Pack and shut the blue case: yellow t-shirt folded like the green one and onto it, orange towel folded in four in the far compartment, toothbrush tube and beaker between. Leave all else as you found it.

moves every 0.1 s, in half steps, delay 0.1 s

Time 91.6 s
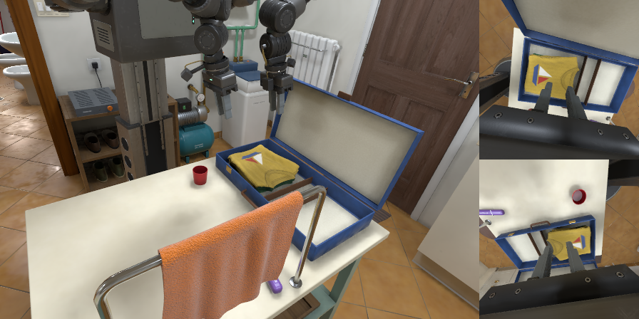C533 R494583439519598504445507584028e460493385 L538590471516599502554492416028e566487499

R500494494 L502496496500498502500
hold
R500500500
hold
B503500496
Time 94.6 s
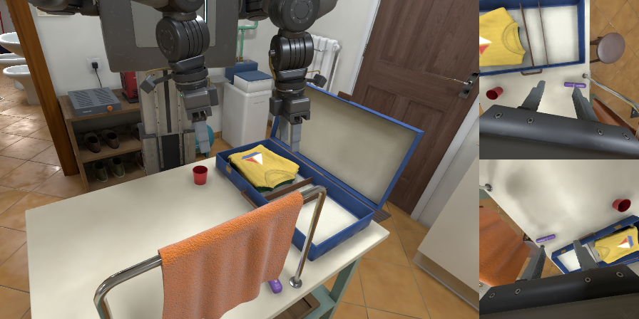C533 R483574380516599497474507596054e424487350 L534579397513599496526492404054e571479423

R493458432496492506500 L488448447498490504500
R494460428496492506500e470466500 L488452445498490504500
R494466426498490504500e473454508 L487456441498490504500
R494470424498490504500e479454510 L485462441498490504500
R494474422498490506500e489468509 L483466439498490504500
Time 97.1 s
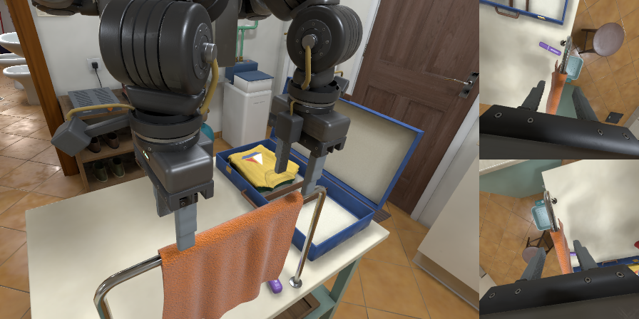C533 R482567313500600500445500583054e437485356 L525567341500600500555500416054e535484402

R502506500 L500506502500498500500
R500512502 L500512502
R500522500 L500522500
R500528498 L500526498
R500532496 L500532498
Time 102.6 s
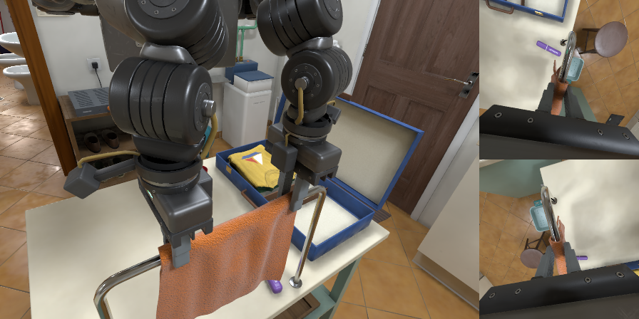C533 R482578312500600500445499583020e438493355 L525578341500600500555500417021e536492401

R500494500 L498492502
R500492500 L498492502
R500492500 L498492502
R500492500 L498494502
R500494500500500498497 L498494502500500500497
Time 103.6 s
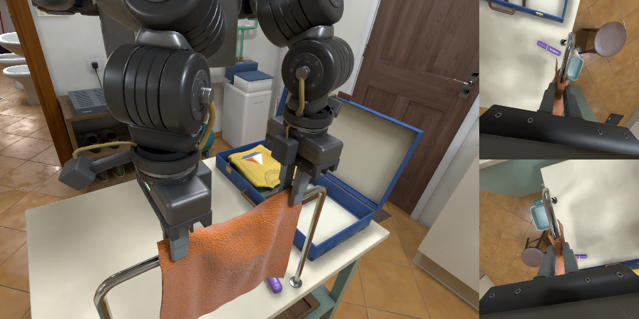C533 R482575312500600500445500583014e437491355 L525575341500600500555500417015e535490401

R500496500 L500494500500500500497
R500494500500500500497
L500496502500500500497
hold
L502498500500500500497
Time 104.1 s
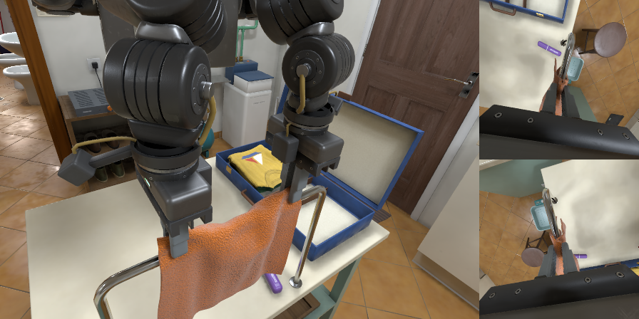C533 R482574312500600500445500583013e437491355 L525574341500600500555500417009e535489401

hold
hold
hold
L500502500
hold
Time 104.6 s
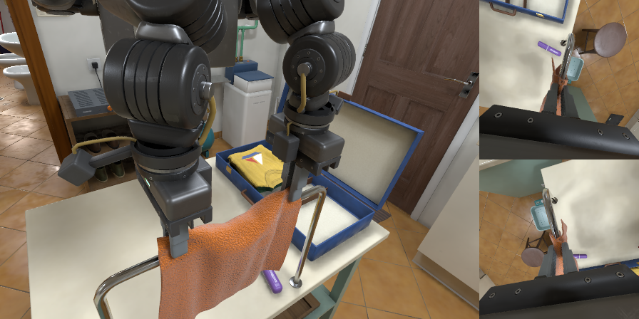C533 R482574312500600500445500583013e437491355 L525574341500600500555500417009e535489401

hold
hold
hold
hold
hold
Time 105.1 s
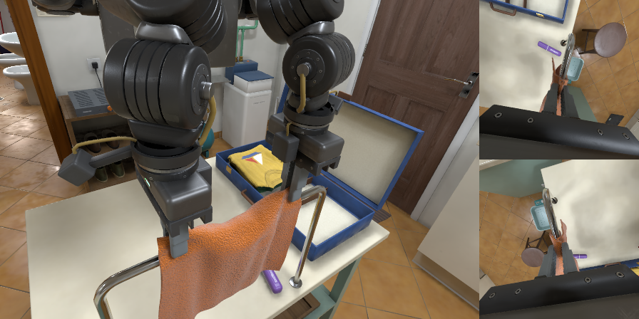C533 R482574312500600500445500583013e437491355 L525574341500600500555500417009e535489401

hold
hold
R500492500500500500496 L502492500500500500497
R500482500500500500504 L502484500
R500470500 L502472500e498474506
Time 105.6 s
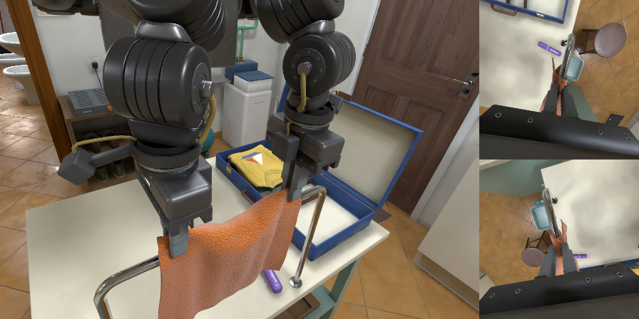C533 R482573312500600500445500583012e437490355 L525573341500600500556500417006e535488401

R500464500 L500464500
R498458502498500500504 L498456502498500500500
R498458502 L498458502498500500497
R498458502498500498500 L498458502498500498500
R500460502498500496500 L498460502498500498504
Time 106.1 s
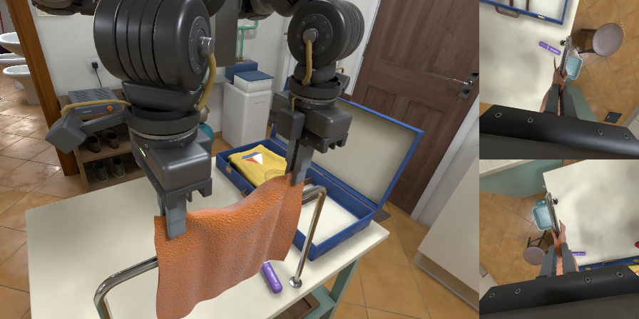C533 R482563312501600499445501583011e437484357 L525563341500600499555499417006e535481403

R498460502496500496500 L498458502496500496500
R496460502 L498460504
R496458504496500498500 L496458504496500496500
R498458504496500496500 L498460504496500496500
R498458504494500496500 L498458504494500496500
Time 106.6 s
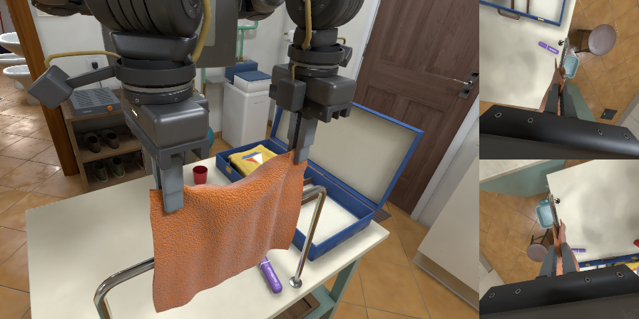C533 R481553313503600496445505583011e432476357 L524553342503600496555494417006e535474405

R498458504496500496500 L498460504
R496460506496500496500 L496460506496500498500
R496460506496500496500 L496460506496500496500
R494462506494500496500 L494460506494500494500e500462520
R495460508494500496500 L493460509494500494500e498456526
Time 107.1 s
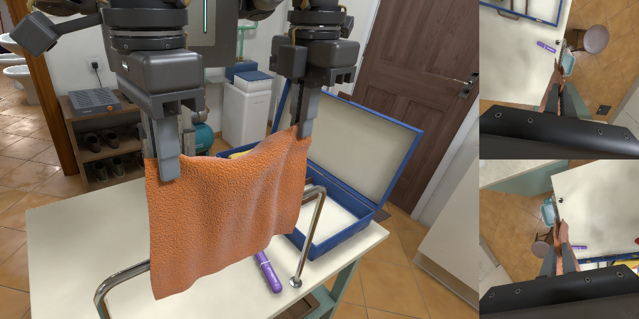C533 R481544314506599491445511583011e426469358 L524544343506599491555489417006e536467409

R493460511494500496500e471466508 L493460511492500497500e500458524
R491460513494500494500 L493460513492500497500
R493462513494500494500 L493460513494500496500
R491462513494500494500 L493464515494500496500
R491464515494500496500 L489464515494500496500
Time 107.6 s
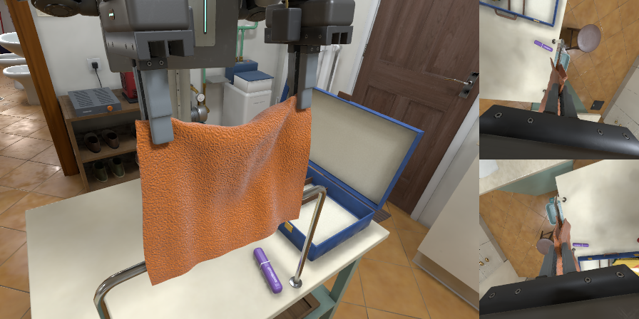C533 R479534317510598485446518582011e418462359 L522534346509598485555482418006e536458415

R487466517e471468512 L487466517496500496500
R488468523498500498500e475462518 L486466521e494468521
R484470525 L484472525e490464525
R482474527 L484474527
R480476530 L482476527
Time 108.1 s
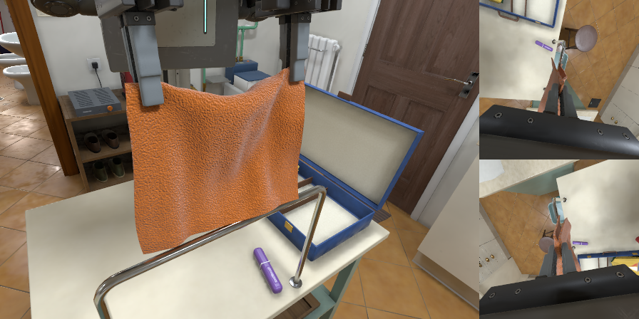C533 R475526322512598483446521582011e411455362 L518526351511598483554480418006e536451420

R480480530 L482480529500500500500
R480482530 L480484530
R480486532 L478486532
R478486532e471478514 L478486532
R479488534e473470520 L479488534
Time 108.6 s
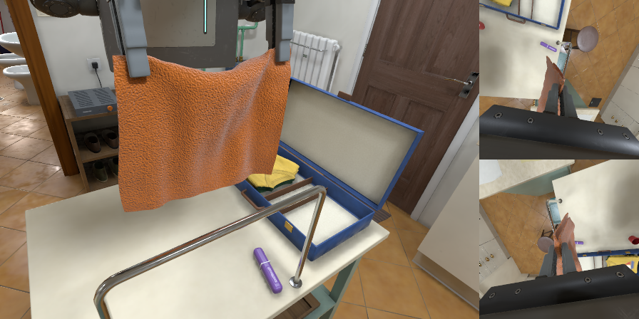C533 R470522329512598483446521582011e404450364 L513522358511598483554480419006e537446424

R479490534e473474518 L479490534e498478520
R482494529 L482492529e494476521
R486496521 L488496521e491480519
L493500511
L496500502500500500500
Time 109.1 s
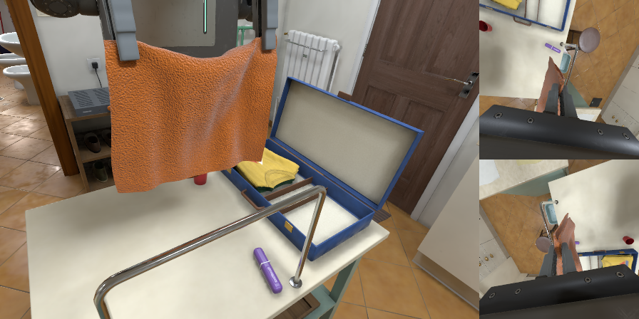C533 R466521336512598483446521582011e398447366 L509521365511598483554480419006e536442428

hold
hold
R500500502
R500500502498500500500
hold
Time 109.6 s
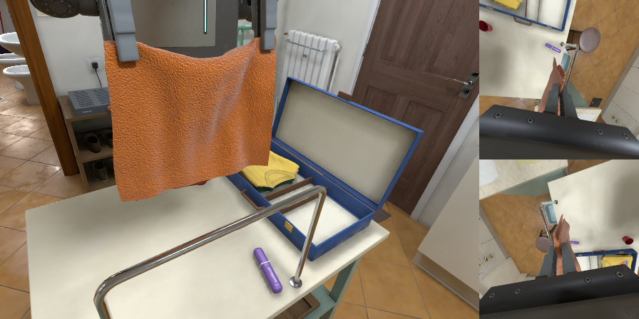C533 R466521335512598483446521582011e399447366 L509521364511598483554480419006e536442428

hold
hold
L502500500
hold
R498498502
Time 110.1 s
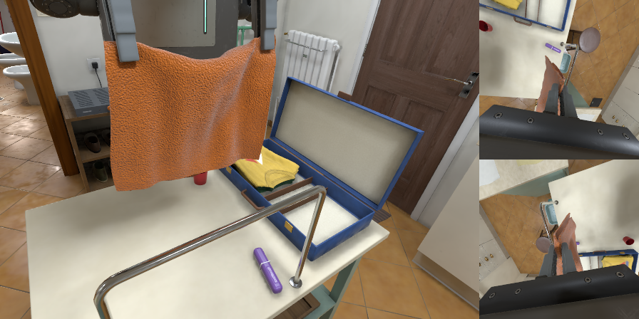C533 R466521335512598483446521582011e399447366 L509521364511598483554480419006e536442428

hold
hold
R500500500
hold
hold
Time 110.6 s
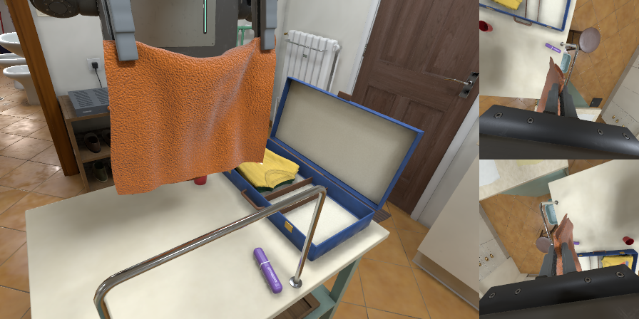C533 R466521335512598483446521582011e399447366 L509521364511598483554480419006e536442428

hold
hold
hold
hold
hold
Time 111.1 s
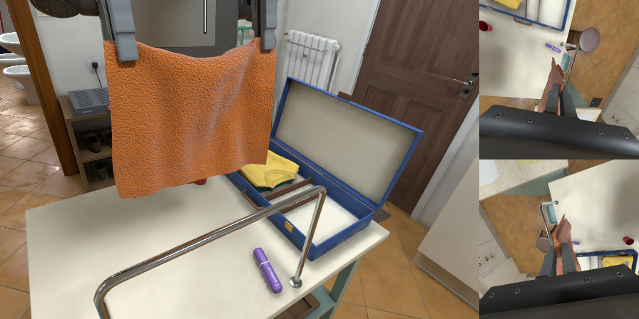C533 R466521335512598483446521582011e399447366 L509521364511598483554480419006e536442428

hold
hold
hold
hold
hold
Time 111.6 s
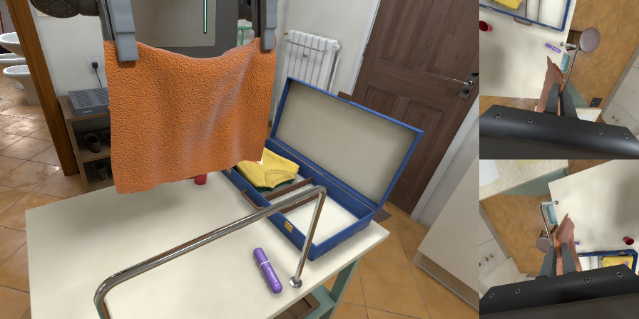C533 R466521335512598483446521582011e399447366 L509521364511598483554480419006e536442428

hold
hold
hold
hold
hold
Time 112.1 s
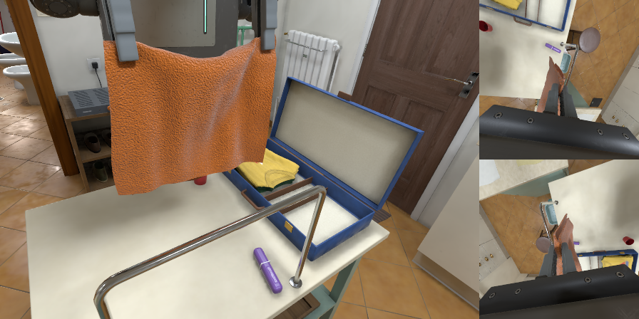C533 R466521335512598483446521582011e399447366 L509521364511598483554480419006e536442428

hold
R506510504500498500500 L504510506500498500500
R513522507 L511522511
R523536512500496500500 L518538519500496500500
R529546516500494500500 L524546522500494500500
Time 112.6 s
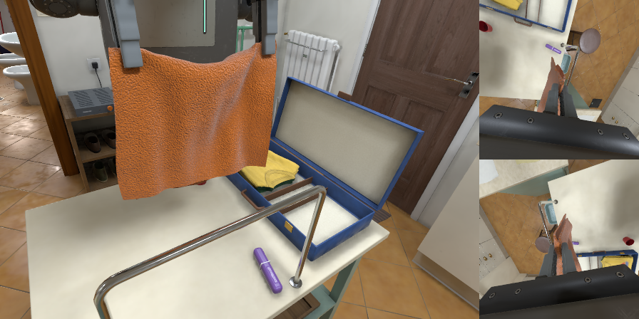C533 R468525337512598483445521581011e400448365 L511525366512598483555480419006e539444428

R533554517500492500500 L526554526500494500500
R531554516502492500500 L526554526500494500500
R529556516502494500500 L522556524500494500500
R525556514500494500500 L520556523502492502500
R525558512500494500500 L518556523502492502500e525524492
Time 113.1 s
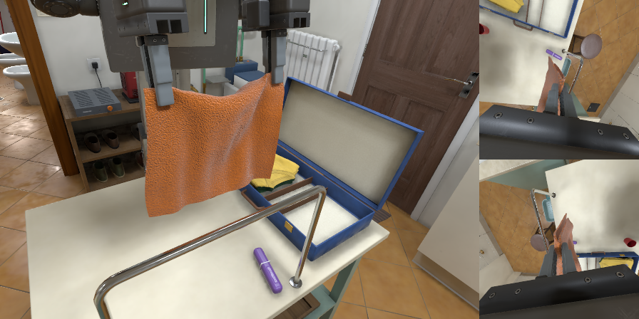C533 R476538340512598484440520578011e407456360 L517538372512598484560480422006e548450426

R525558512500492500500 L518558523500492500500
R523558510500492500500e529528488 L516558521500494500500
R521558510500492500500e527528490 L512560519500494500500
R521560508502492500500 L509560517500492502500
R519560507502492500500 L507560515500492502500
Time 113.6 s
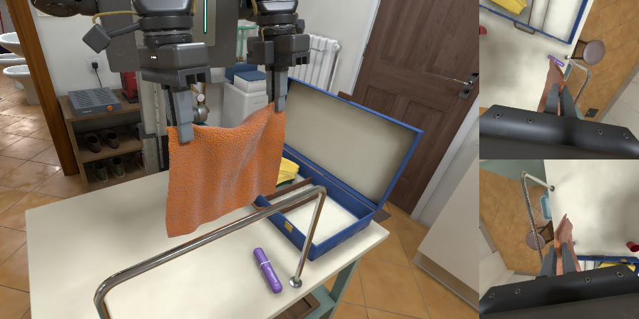C533 R481553343513598486435519574011e414463357 L520553377513598485565481426006e553457423

R516562505500492500500 L507560515502490502500
R516562503500492500500 L505562514502490500500
R516560503500492500500 L505562514500492500500
R516560503500492502500 L503562514500492500500e504540478
R514562503500490502500 L503560514500490502500e504538480
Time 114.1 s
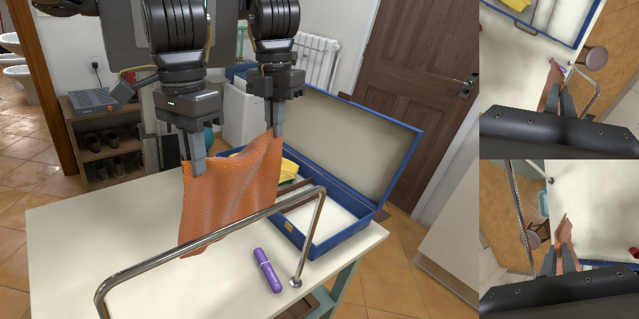C533 R486569344513598487430518569011e421474354 L522569380513598487570482431006e556468418

R514562501502490500500 L503562514502490502500e502540480
R512562501502492500500 L503562512502492502500
R512562501500492500500 L501562512502492502500
R510562501500492502500e524540496 L497562510500492502500
R508562501500492502500e524538498 L497562512500492502500
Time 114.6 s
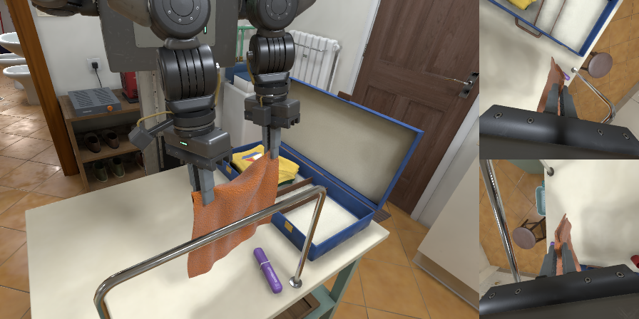C533 R489584344513599489425517564011e426485352 L522584383512599490576484437006e557479413

R506564504502492502500 L497564512500492502500
R504564504 L495562512500494502500
R502562506500496500500 L493562513500494502500
R501560508500494502500 L493560513502494502500e491546485
R499550508 L493550511e489538487
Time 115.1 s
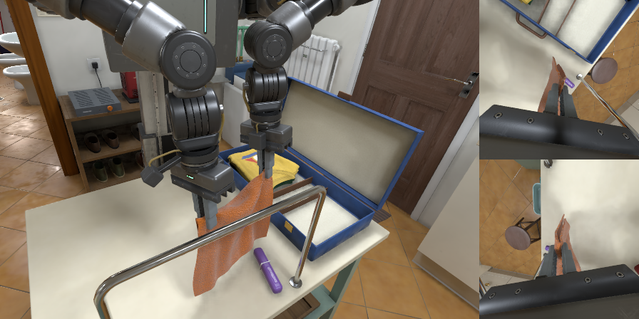C533 R490600345512599491421515560011e431496351 L521600386511599492579486441006e557492409

R498536506 L495536508
R498518504 L496520506
hold
hold
hold
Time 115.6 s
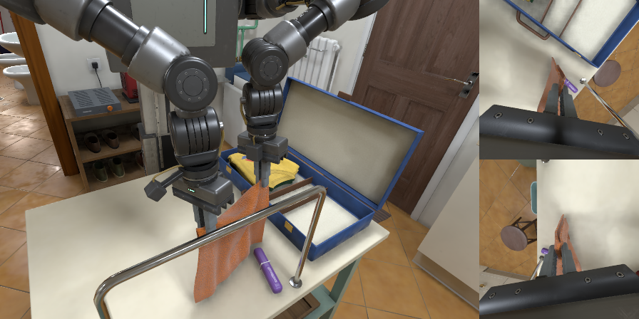C533 R490605346511599491421514559011e432499351 L520605388511599492580486441006e556496408

hold
hold
hold
hold
hold
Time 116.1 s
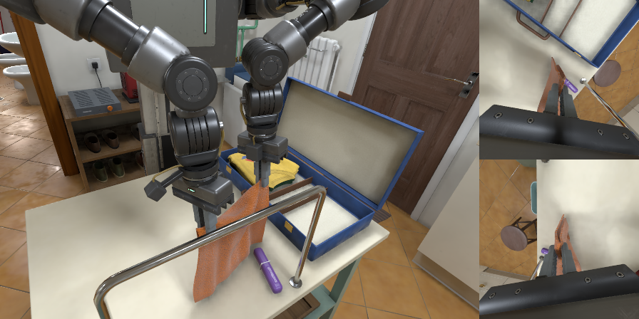C533 R490605346511599491421514559011e432499351 L520605388511599492580486441006e556496408

hold
hold
hold
R494504504 L494502504
R487506509 L489506509
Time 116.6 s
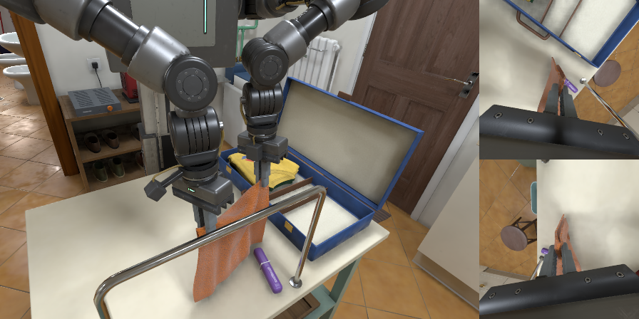C533 R489605346511599491421514559011e432499351 L520605388511599492580486441006e556496407

R479510516 L479510516
R475512518 L475512518
R473516520e475522488 L472514520
R473516520e475524488 L472516520
R471518518 L472518520
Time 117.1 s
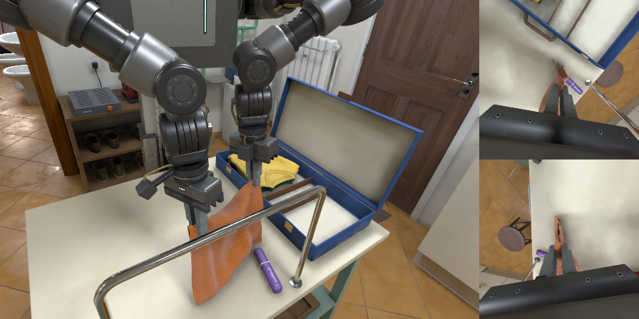C533 R484609350512599491421514559011e427503349 L514608392511599492580486441006e552499405

R473518520 L473518520
R473518520 L473518520
R475518520 L473518520
R473520520 L473518520
R473520520 L475518520
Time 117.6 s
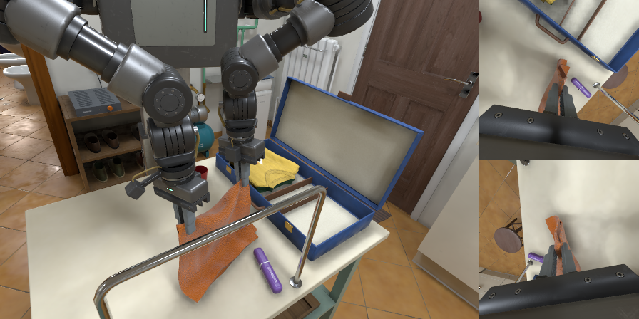C533 R477613355511599491421514559011e423506347 L507613397511599492580486441006e546504402

R475520518 L475520518e483532493
R475522518 L475522518e492544495
R477522518 L477524518500498500500
R477522518 L479524518
R477524518e475536494 L477524518
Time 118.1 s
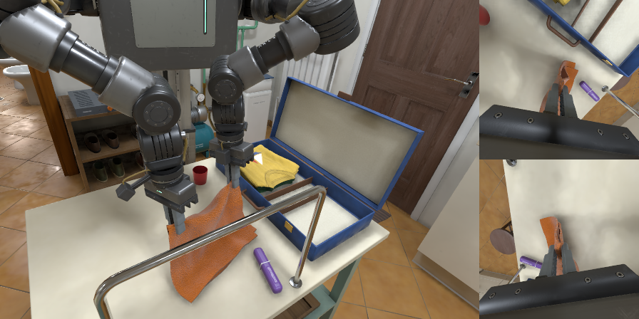C533 R471619359511599491421514559011e420511346 L502619401511599492580486442006e542513401

R477526518 L475524516
R477526516500500498500 L477524516
R479526516 L479526516498500498500
R479526518 L481526518
R479526518 L479526518e478538500
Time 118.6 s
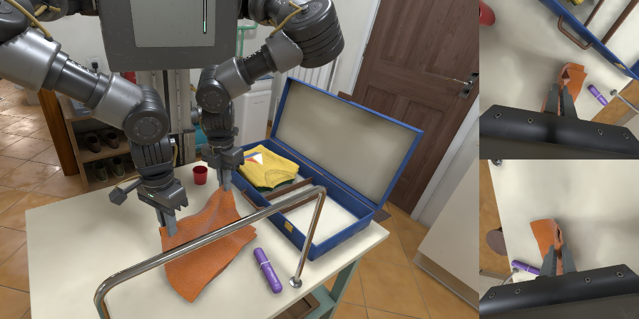C533 R466625364512599491421515559011e415518345 L496625405512599491580485442006e535520399

R479526516498500498500 L479526516e486548505
R479526516e478534500 L477526516500500498500e482550505
R479526516e470544500 L479526516498500498500e474538502
R479526516500500498500 L479526516498500498500e470530500
R479526514498500498500 L479526514498500498500
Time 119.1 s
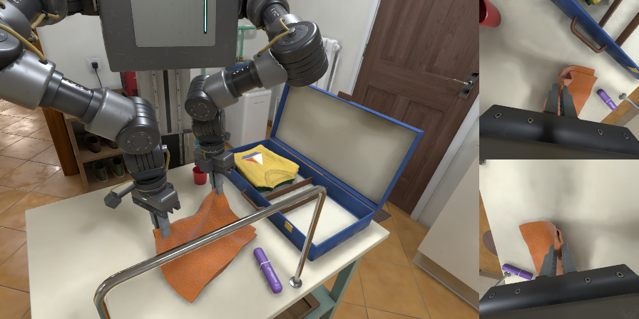C533 R460632367513599491421516559011e410527345 L491632409513599490580484442006e530530400

R479524516 L479526516
R479526518498500498500 L479526518498500498500
R481526516 L481526516
R479528516498500496500 L479526516498500498500
R479526516e470536506 L479526516498500498500
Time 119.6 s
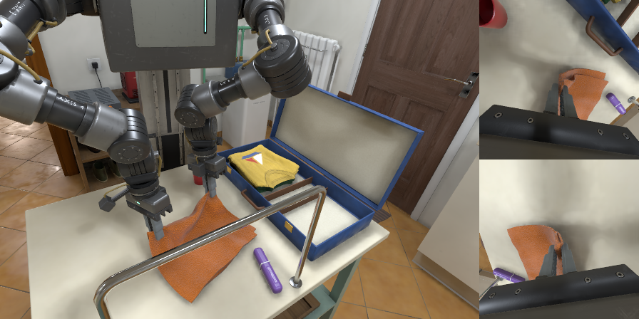C533 R456638371515598489421519559011e405533346 L486638413515598489579482442006e523537401

R479526516e461544509 L479526514498500496500e473538510
R481526514498500498500 L481526516e481546516
R481526514498500496500 L479526516498500496500e479546516
R481526516498500496500 L479526516e471534512
R479524518498500496500 L479524516496500496500e465528511
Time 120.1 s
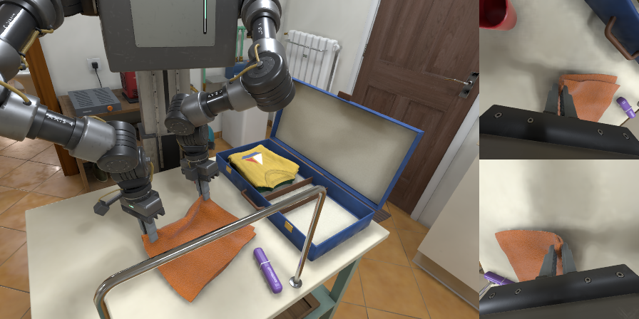C533 R451645375517598487422521558011e398542348 L481645417517598488579479442006e516547404

R477524518498500496500 L477524516e463524511
R475524518498500496500 L477522518498500496500e463526513
R477522516498500496500e461530513 L477520516498500496500e463524513
R481516514498500496500e457532515 L483516515498500496500e467520511
R487512511498500496500e463528515 L487512509
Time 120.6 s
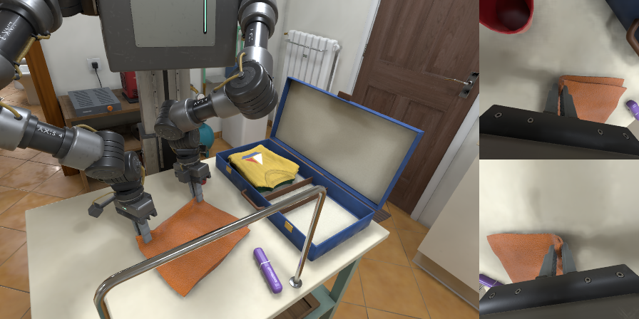C533 R445651379520597485422525558011e390549351 L475650420520597485578475442006e508553406

Re481516510 L492506507
hold
hold
R500500500
L500500500
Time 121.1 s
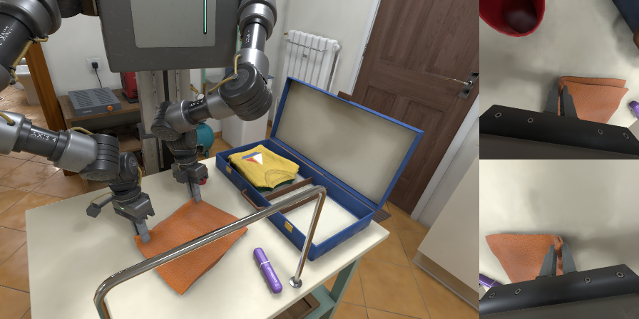C533 R444651379521597485422526557011e387551352 L475651421520597485578475443006e506554407

hold
R500500500500500500540 L500500500500500500540
R500498500500500500540 L500500500500500500540
R502498500500500502540 L500498500500500500540
R500496500500500502536 L500496500500498500536
